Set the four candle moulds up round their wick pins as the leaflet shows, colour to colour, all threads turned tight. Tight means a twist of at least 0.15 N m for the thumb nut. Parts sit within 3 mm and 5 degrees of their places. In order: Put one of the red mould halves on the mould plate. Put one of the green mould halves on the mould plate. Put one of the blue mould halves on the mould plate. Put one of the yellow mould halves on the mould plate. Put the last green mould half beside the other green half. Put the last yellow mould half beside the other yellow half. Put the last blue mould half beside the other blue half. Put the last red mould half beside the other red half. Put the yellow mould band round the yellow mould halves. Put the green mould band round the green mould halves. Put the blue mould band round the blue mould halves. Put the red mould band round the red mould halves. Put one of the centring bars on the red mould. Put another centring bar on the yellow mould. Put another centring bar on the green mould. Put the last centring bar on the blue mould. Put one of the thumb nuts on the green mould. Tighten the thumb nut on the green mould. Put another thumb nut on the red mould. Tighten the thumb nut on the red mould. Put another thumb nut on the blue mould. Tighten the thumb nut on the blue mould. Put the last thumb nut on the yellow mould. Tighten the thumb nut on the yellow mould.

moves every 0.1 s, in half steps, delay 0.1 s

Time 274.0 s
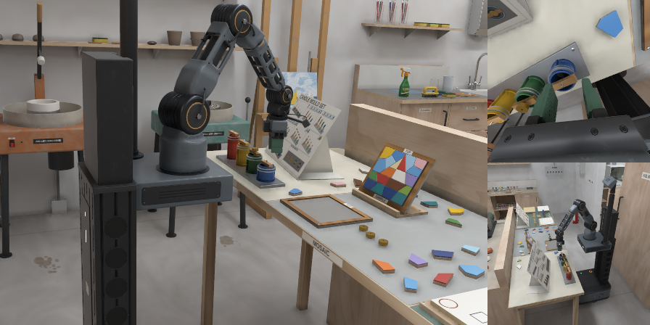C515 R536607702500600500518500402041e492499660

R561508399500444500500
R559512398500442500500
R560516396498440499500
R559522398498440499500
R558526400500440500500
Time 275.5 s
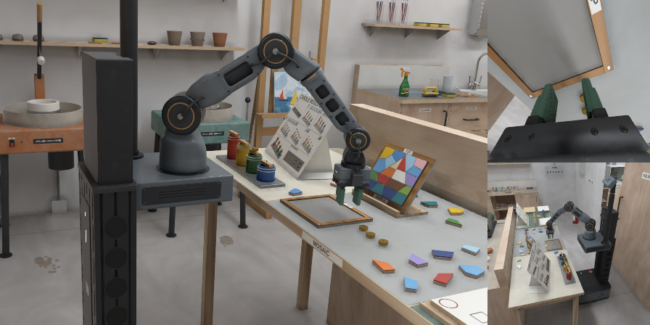C515 R586624620499600501597501522041e524518625

R539526448498476499500
R523522469498486499500
R511514488
hold
R502500501
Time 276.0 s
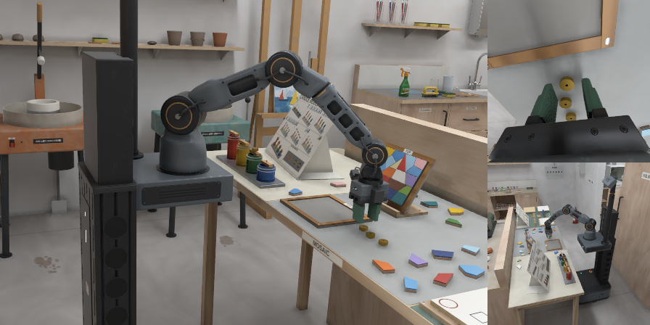C515 R595630607500600500591500542041e530528619

hold
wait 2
R496514498
R494528494
R494534494502502501500
R498530499
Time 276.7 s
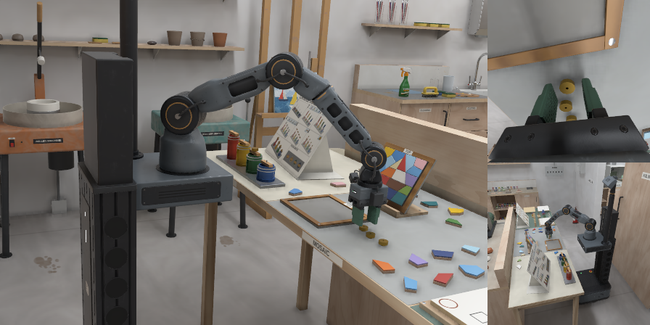C515 R594633607500600500591500542041e530530619

R500516500500500500500
R500506500
hold
R500500500500500500472
hold
hold
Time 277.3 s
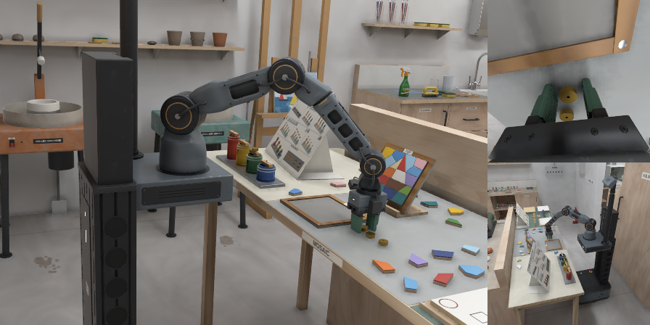C515 R594637607500600500591500541041e531533618

hold
hold
hold
hold
hold
R502480496
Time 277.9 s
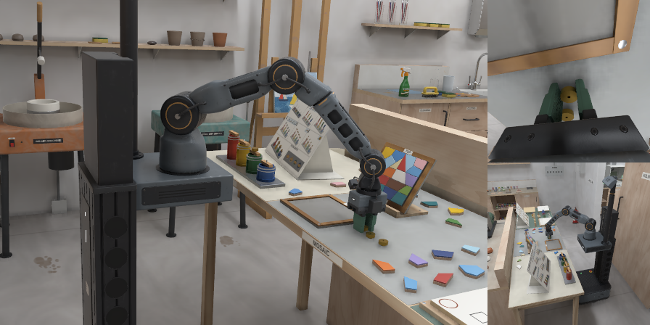C515 R594637607500600500591500541024e531533618

R501462498
R492460511
R480470533500498500500
R467472557500490500500
R454468578500482500500
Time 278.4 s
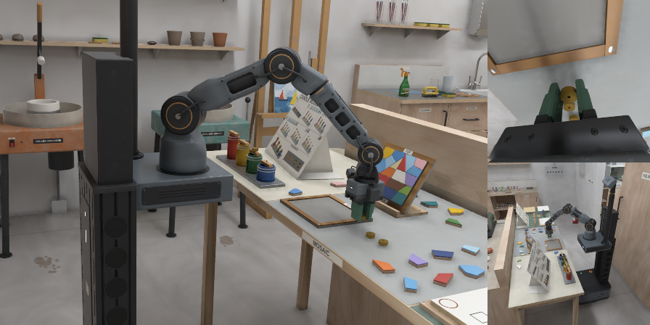C515 R591629611500600500591500542024e528526620

R444466592500476500500
R439466601500470500500
R438468603501468503500
R437470605501466503500
R436472607502464501500
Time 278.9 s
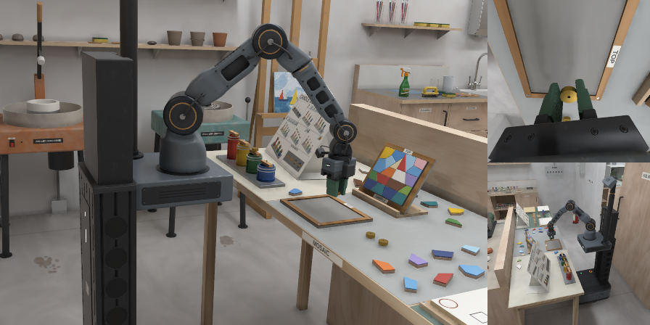C515 R576620638500600500577500564024e518511633

R435472608502464501500
R436474607502464501500
R439476606502462501500
R437478609500462500500
R437482609500462500500
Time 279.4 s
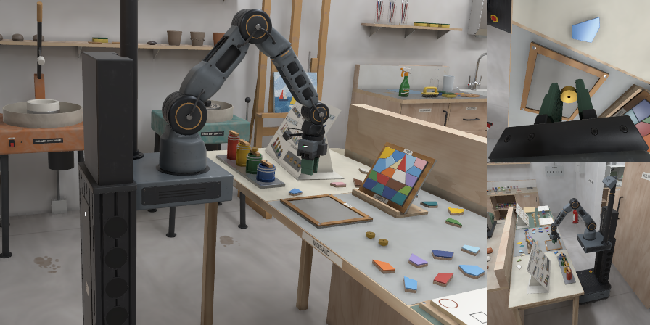C515 R558613667500600500549500587024e506502646

R437484609501460503500
R437486609501460503500
R437490609502460501500
R439492610502460501500
R438492612502460501500
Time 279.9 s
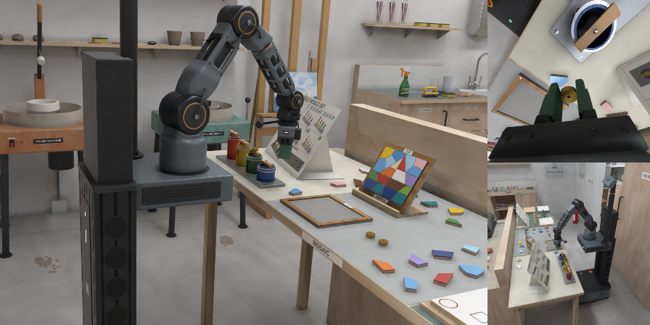C515 R542610694500600500518500598024e496500658

R438492612502462501500
R438490612502462501500
R439488610502462501500
R438486612502462501500
R436486611502464501500
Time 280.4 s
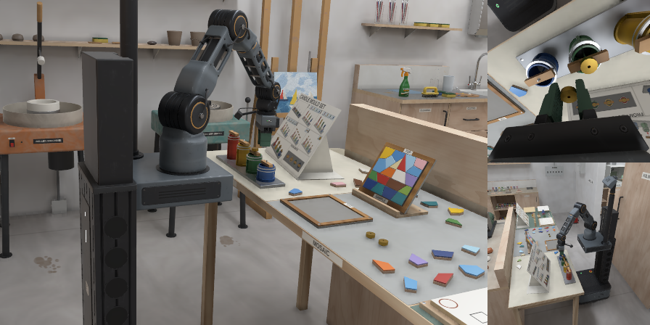C515 R524607727500600500478500597024e488503671

R438486612500464500500
R439488610500466500500
R437488609501468503500
R438488608501470503500
R442488600502474501500
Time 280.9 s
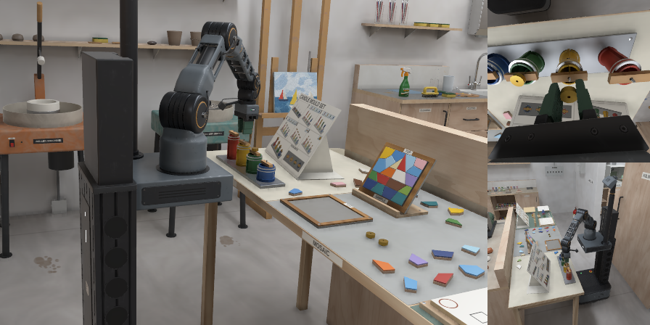C515 R506603758499600499447500585024e481513686

R451492587502480501500
R464500563502488501500
R477508542
R489506521
hold
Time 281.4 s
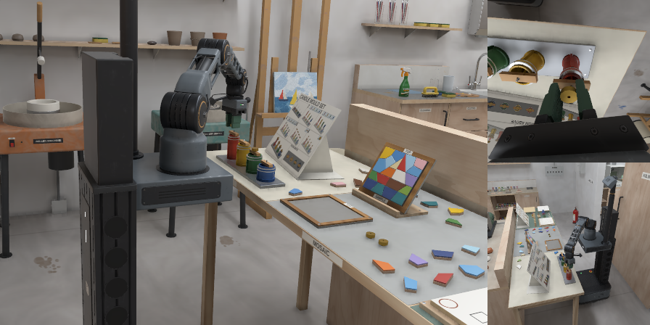C515 R495602776499600500437500578024e477526698

hold
hold
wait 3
R502500501
hold
hold
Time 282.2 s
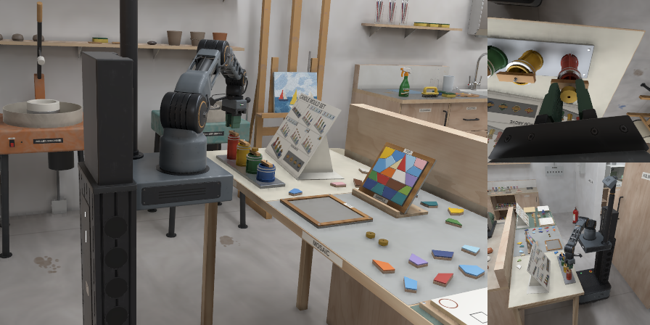C515 R495602776499600500437499578024e477527698

hold
R502502501
R505504503501500498500
R507506504
R506508506499500497500
R504510505
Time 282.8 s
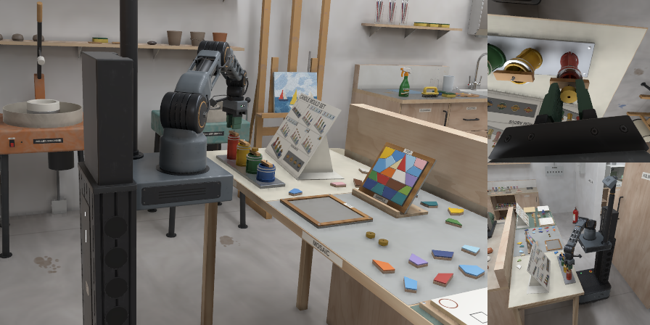C515 R497603777500600500437500578024e477528699

R501510503
R500510500
R501510498
R501510498
hold
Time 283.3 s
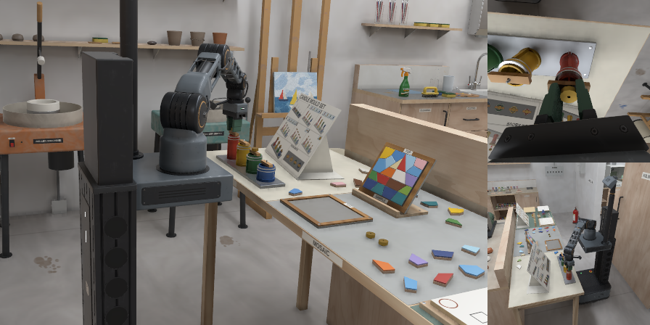C515 R497606778501600500437501578024e477531700

hold
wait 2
R500504500500520500500
R500504500501560498500
R501504498501590498500
R501504498500600500500
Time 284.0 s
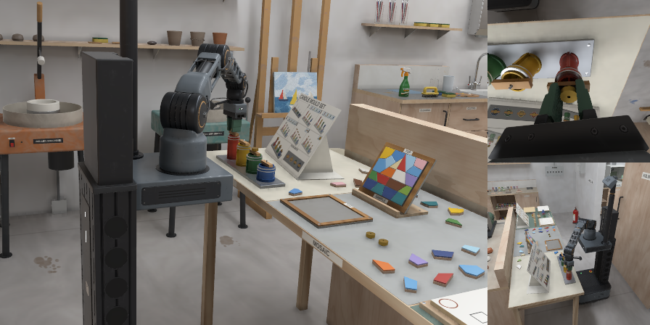C515 R497606778501600500454500589024e477531700

R501504498500602500500
R501504498500602500500
R502504496500602500500
R502504496500604500500
R502504496500604500500
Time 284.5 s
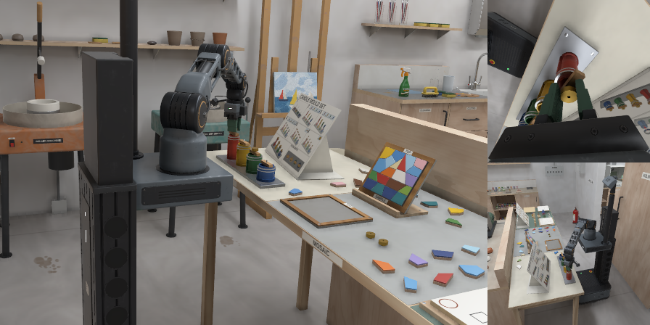C515 R497606778501600501546499589024e477531700

R500504496500604500500
R500504496498602499500
R500504496498602499500
R500502496500602500500
R500502496500604500500
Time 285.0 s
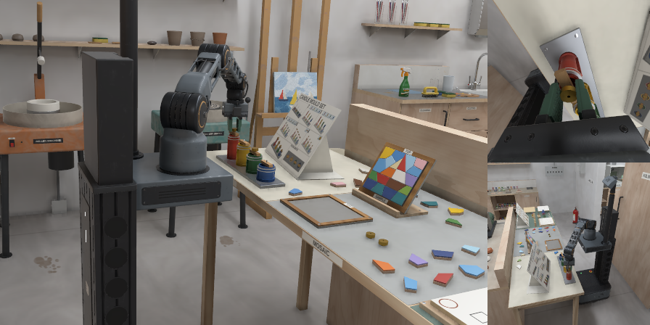C515 R497606778501600501599499513023e477531700

R500502496500602500500
R499502497500600500500
R499502497500602500500
R499502497500604500500
R499502497500602500500
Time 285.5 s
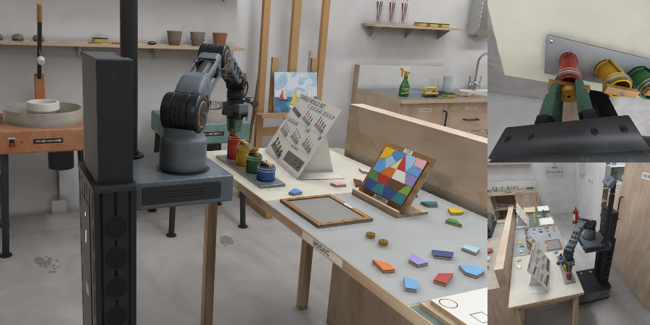C515 R497606778501600501567500425023e477531700

R499502497500602500500
R499502497500604500500
R499502497500602500500
R499502497500602500500
R499502497501602498500
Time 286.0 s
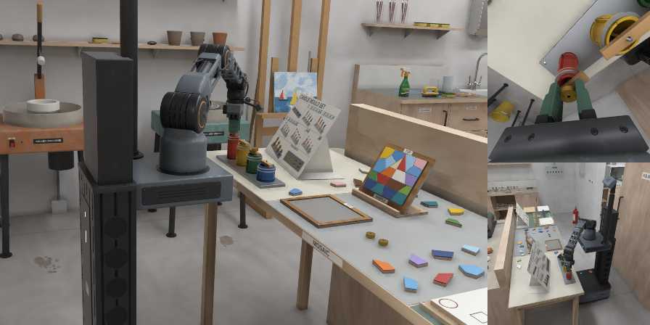C515 R497606778501600500486500401023e477531700

R499502497501602498500
R498502499501602498500
R498502499500602500500
R498502499500604500500
R498502499500560500511
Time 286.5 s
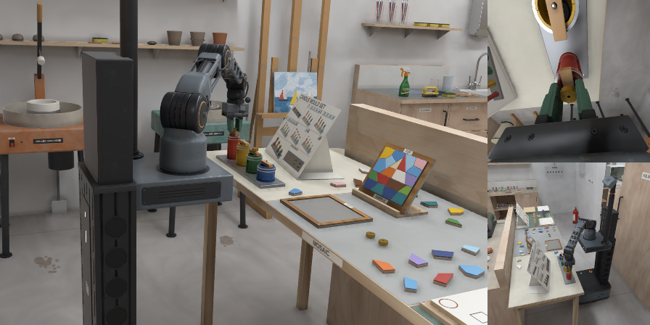C515 R497606778501600500410501455023e477531700

R498502499500476500500
R498502499500416500500
R498502499500394500500
R498502499500390500500
R500500500500390500500
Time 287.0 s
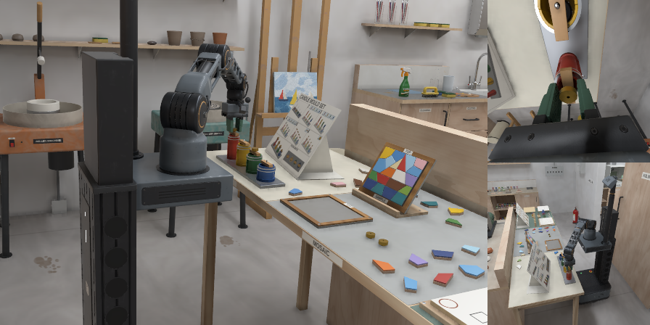C515 R497607778501600500412501452027e477531700

R501500498500394500500
R500500500499392502500
R500498500499392502500
R502500501500394500500
R500500500500394500500
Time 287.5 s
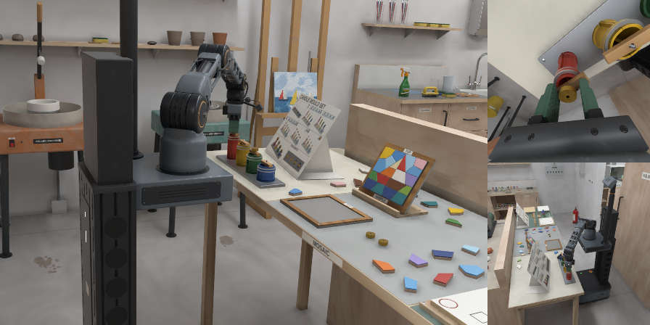C515 R497607778501600500508500400034e477531700

R500500500500394500500
R500500500500392500500
R501498498500392500500
R501498498499392502500
R500500500499392502500
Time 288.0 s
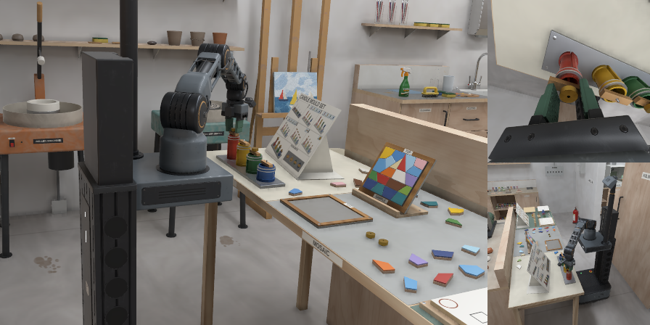C515 R497607778501600501589499454034e477530699

R500502500500392500500
R500500500500392500500
R500498500500392500500
R500500500500392500500
R500500500500392500500
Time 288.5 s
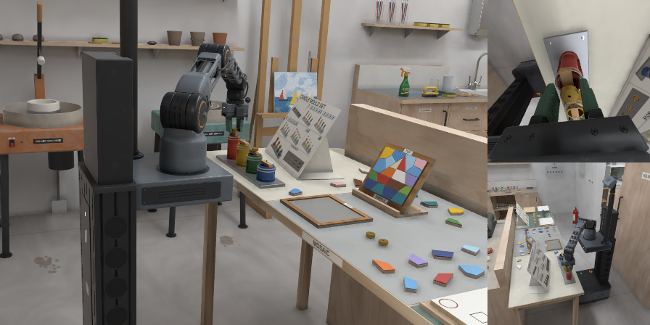C515 R497607778501600500585499553034e477531700

R500500500500394500500
R500500500500392500500
R500500500500394500500
R500500500500394500500
R500500500500394500500
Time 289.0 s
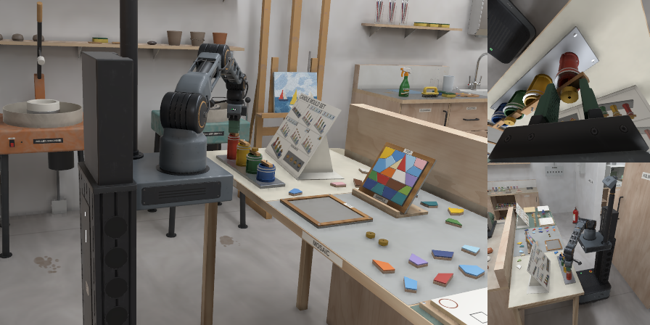C515 R497607778501600500508499600034e477531700

R501500498500394500466
R501500498500392500500
R500498500500412500500
R500498500500456500500
hold
